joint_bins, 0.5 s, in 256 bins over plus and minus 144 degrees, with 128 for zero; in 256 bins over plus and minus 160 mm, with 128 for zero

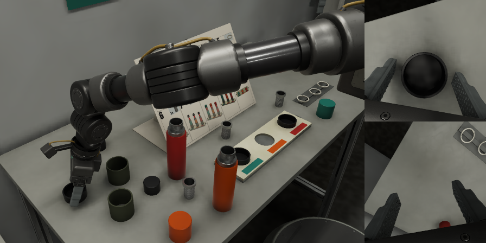R joints 131 53 -126 121 -76 19 108, 437 -381 272, 1 0 -100, -70 71 0, 73. L joints 81 58 -113 59 -52 -6 -29, 549 677 25, 19 29 -94, 84 -55 0, 78. Torso joints 760. Base. Camera -75 957 687, 54 -61 -58, -74 -67 0

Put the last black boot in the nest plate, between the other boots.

128 128 128 128 128 128 128 168 128 128 128 128 128 128 128 124 128 128 128 128
